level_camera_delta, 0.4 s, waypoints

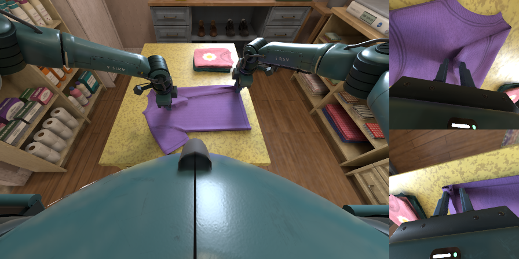R 200 452 542, -1 96 27, 0 27 -96, 27. L -109 452 433, 0 96 26, 1 -26 96, 27. Base. Head 0 56. Camera 1280, 0 83 56, 100 0 0

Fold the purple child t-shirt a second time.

R500499494493500500513 L500500493493500500513 B500500500
